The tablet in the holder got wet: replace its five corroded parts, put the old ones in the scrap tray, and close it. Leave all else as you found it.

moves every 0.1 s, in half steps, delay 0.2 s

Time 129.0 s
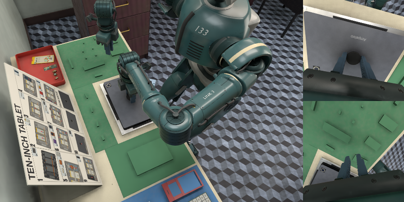C556 R461694443500600500533500594018e465641518 L487706390500600500543500410037e520641324

L499500498
L499504498
L499506498
L499506498
L499506498
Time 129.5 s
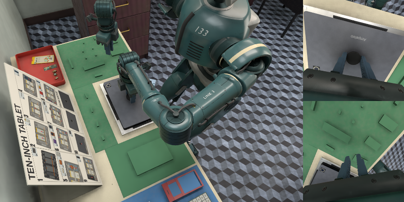C556 R461694443500600500533500594018e465641518 L486707390500600500543500410037e520641324

L500508500
hold
L500504500
hold
hold
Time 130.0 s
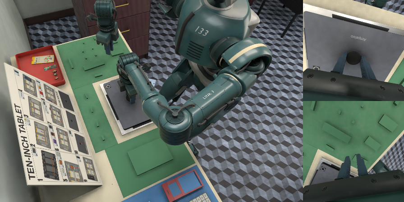C556 R461694443500600500533500594018e465641518 L486708390500600500543500410037e520642324

L500502500500500500515
L500500500500500500512
hold
hold
hold
hold
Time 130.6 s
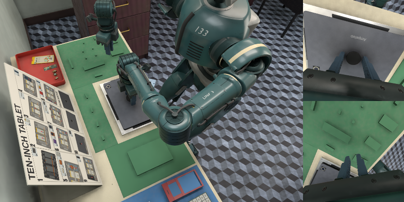C556 R461694443500600500533500594018e465641518 L486708390500600500543500410049e520642324

hold
L500478500
L503456501
L503440501
L503434498
L504426495
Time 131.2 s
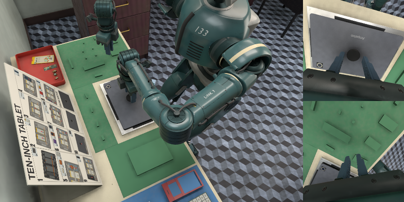C556 R461694443500600500533500594018e465641518 L487702390500600500543500410049e520639324

L512422492500500500511
L526422485
L542430476
L560456468e546470461
L571484463e555486452
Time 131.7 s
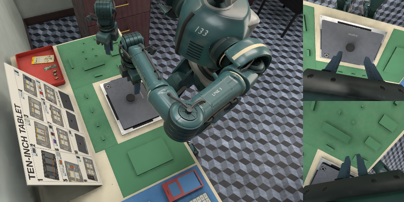C556 R461694443500600500533500594018e465641518 L490682387499600500543500410060e524630321

L562504467
L542512476
L519510489
L506504498
L500500500500498500500
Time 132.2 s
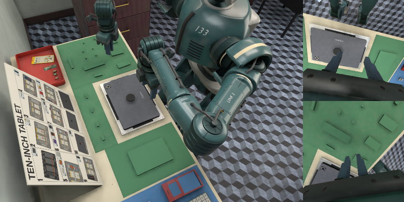C556 R461694443500600500533500594018e465640518 L505680379499600500543500410060e535627311

hold
hold
hold
hold
hold
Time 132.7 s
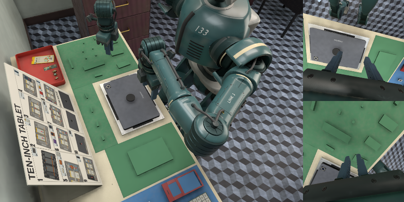C556 R461694443500600500533500594018e465640518 L505680379499600500543500410060e536628311

hold
hold
hold
hold
hold
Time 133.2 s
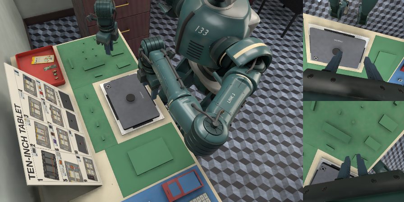C556 R461694443500600500533500594018e465640518 L505680379499600500543500410060e536628311

done
